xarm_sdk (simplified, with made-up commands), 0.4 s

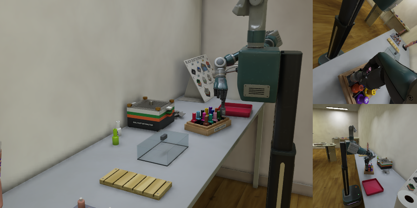R 216 -287 1029, 0 0 -100, -23 97 0, 7, tips 15 30 124, 16 59 125, 7 45 63, -10 42 56, -22 42 51. Base. Camera -6 1419 1488, 33 -91 -27, -94 -34 -2
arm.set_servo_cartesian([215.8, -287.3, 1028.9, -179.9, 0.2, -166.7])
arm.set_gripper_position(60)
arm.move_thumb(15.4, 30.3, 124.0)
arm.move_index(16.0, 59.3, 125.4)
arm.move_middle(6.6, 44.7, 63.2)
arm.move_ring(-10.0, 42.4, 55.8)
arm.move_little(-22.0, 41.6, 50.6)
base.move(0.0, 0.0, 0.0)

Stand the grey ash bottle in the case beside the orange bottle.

arm.set_servo_cartesian([216.4, -288.8, 1005.0, -180.3, -0.2, -166.3])
arm.set_gripper_position(0)
arm.move_thumb(16.2, 42.9, 120.5)
arm.move_index(17.9, 47.1, 120.9)
arm.move_middle(6.6, 44.7, 63.1)
arm.move_ring(-10.5, 41.9, 56.4)
arm.move_little(-21.7, 41.6, 50.5)
